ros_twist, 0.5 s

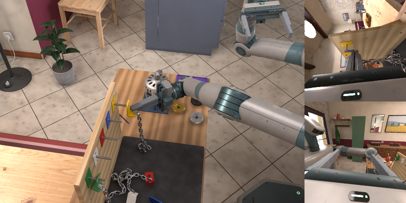R 383 -132 538, -16 98 -7, 98 15 -13, 128. L 839 53 257, 75 66 1, 0 1 -100, 3. Base. Camera 608 865 1203, 13 -67 -73, -98 -19 0

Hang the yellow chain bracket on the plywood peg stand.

right_twist: {linear: {x: 0.000, y: 0.000, z: 0.000}, angular: {x: 0.00, y: 0.00, z: 0.00}}
right_gripper: {position: 0.128}
left_twist: {linear: {x: 0.025, y: 0.000, z: 0.000}, angular: {x: 0.00, y: 0.00, z: 0.00}}
left_gripper: {position: 0.000}
cmd_vel: {linear: {x: 0.000, y: 0.000}, angular: {z: 0.000}}
